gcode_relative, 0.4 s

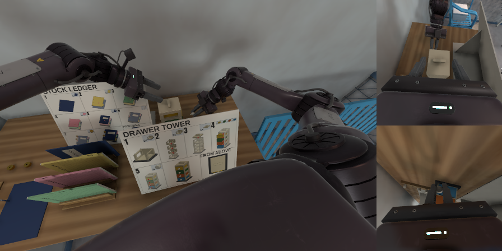R 526 -290 61, 24 59 -77, -97 6 -25, 14. L 538 -125 265, -20 -74 -64, -97 26 0, 64. Base. Camera 119 -35 649, 49 -26 -83, -47 -88 0

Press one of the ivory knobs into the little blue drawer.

T1 G91 G1 X-19.5 Y38.8 Z-2.5 A5.1 B11.6 C-8.0 S0.0
T2 G91 G1 X-0.2 Y-1.0 Z-0.2
